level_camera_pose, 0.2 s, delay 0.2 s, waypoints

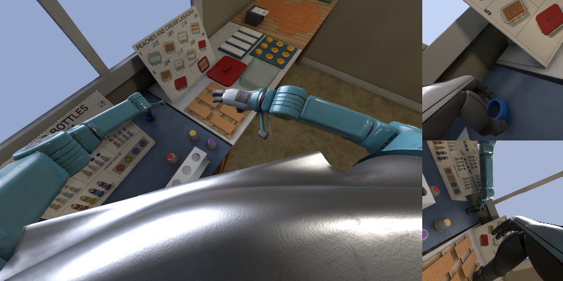R 60 425 340, -13 87 47, -90 -30 30, 84, tips 15 -2 125, 21 97 125, 4 96 125. L -322 623 434, 0 100 0, 62 0 -78, 47, tips 15 -14 124, 21 -76 125, 4 -76 125. Base. Camera 646, 0 91 42, 100 0 0
R515606335487587547410470530084t500500500i500500500m500500500 L420656359500600500562500422047t500500500i500500500m500500500 B500500500

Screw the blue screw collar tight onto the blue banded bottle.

R497604325467568566406468487084 L425641351500600500562500422033t501480497i500513498m500507498
